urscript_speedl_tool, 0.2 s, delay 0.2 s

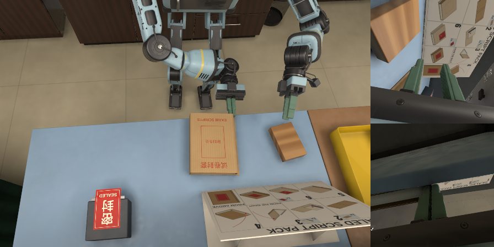R 207 866 440, 0 -1 -100, 100 0 0, 2. L 373 762 384, -16 35 -92, -6 -94 -34, 30. Base. Camera 882, 3 91 42, 100 -3 0

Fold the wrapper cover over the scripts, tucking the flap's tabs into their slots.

speedl(in_tool([0.000, 0.000, 0.000, 0.00, 0.00, 0.00]), a=5) # right
rq_move(221) # right
speedl(in_tool([0.000, 0.000, 0.000, 0.00, 0.00, 0.00]), a=5) # left
rq_move(185) # left
set_base([0.000, 0.000, 0.00])
